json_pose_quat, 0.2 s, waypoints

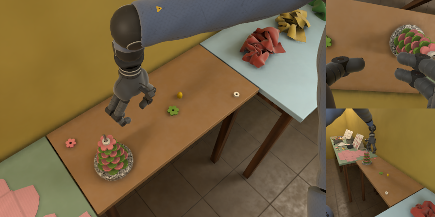R 537 -653 197, 3 7 -100, 62 78 7, 51, tips 0 -38 161, 15 36 162, -15 36 162. Base. Camera 378 -192 893, 8 -57 -82, -99 -13 0
{"arm": {"position": [0.537, -0.653, 0.197], "rotation": [0.003, 0.326, 0.945, 0.038], "gripper": 0.051, "thumb": [0.000, -0.038, 0.161], "index": [0.015, 0.036, 0.162], "middle": [-0.015, 0.036, 0.162]}, "base": [0.000, 0.000, 0.000]}

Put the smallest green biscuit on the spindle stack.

{"arm": {"position": [0.511, -0.688, 0.163], "rotation": [0.001, 0.334, 0.942, 0.025]}}
